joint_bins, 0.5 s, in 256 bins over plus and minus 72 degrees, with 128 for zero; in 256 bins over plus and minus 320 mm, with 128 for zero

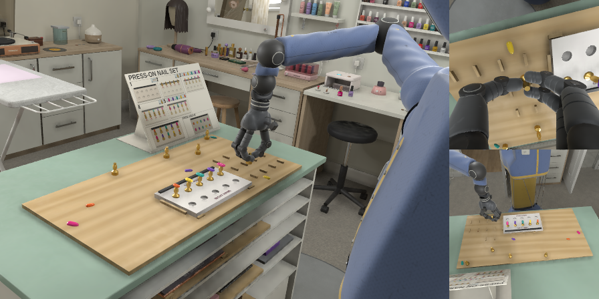R joints 122 65 -124 123 -76 8 80, 606 -414 866, 3 5 -100, 41 91 5, 1, tips 0 -13 158, 15 9 160, -15 11 160. Torso joints 570. Base. Camera 88 861 1443, 40 -83 -37, -88 -47 9

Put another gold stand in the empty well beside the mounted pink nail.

122 114 133 136 134 125 180 0 128 128 128 128 128 128 128 128 128 128 128 128 128
